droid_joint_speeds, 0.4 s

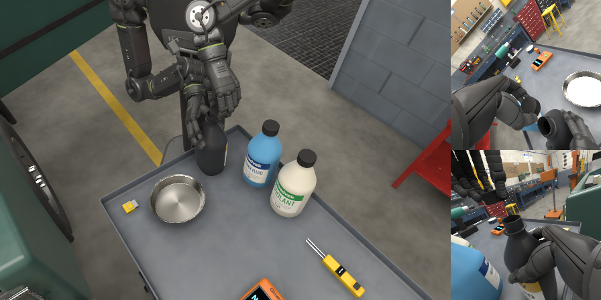R joints 10 0 -55 128 -26 -80 98, 411 107 960, 39 73 -56, 89 -47 0, 76, tips 13 2 106, 18 91 103, 4 91 105, -11 88 102, -23 85 87. L joints 145 21 -131 125 94 -74 126, 441 117 1078, 1 0 -100, -79 -61 -1, 29, tips 13 -18 104, 17 -61 105, 3 -59 105, -10 -53 102, -23 -54 92. Torso joints 712. Camera 957 163 1544, -64 -2 -77, -11 99 7

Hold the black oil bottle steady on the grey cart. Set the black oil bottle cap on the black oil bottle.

[0.00, 0.00, 0.00, 0.00, 0.00, 0.00, 0.00, 0.24, 0.000, 0.000, 0.000, 0.000, 0.000, 0.000, 0.000, 0.000, 0.000, 0.000, 0.000, 0.000, -0.001, -0.003, 0.003, -0.02, -0.05, 0.03, 0.15, -0.07, 0.05, 0.14, 0.84, 0.000, 0.000, 0.000, 0.001, -0.001, 0.003, 0.000, 0.000, 0.000, 0.000, 0.000, 0.000, 0.000, 0.000, 0.000, 0.000]
